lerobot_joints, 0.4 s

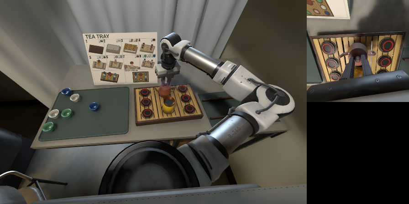R joints 68 93 -86 110 -86 92 -151, 702 -102 122, 1 0 -100, 24 -97 0, 20. Torso joints 624. Base. Camera 242 -5 605, 58 -4 -82, -6 -100 0
{"j1.pos": 67.5, "j2.pos": 93.1, "j3.pos": -86.1, "j4.pos": 109.7, "j5.pos": -86.2, "j6.pos": 92.0, "j7.pos": -151.4, "grip.pos": 18, "t1.pos": 624.4, "forward.pos": 0.0, "left.pos": 0.0, "turn_left.pos": 0.0}

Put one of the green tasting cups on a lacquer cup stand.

{"j1.pos": 67.4, "j2.pos": 94.1, "j3.pos": -84.7, "j4.pos": 109.7, "j5.pos": -84.7, "j6.pos": 92.9, "j7.pos": -151.1, "grip.pos": 18, "t1.pos": 624.5, "forward.pos": 0.0, "left.pos": -0.1, "turn_left.pos": 0.0}
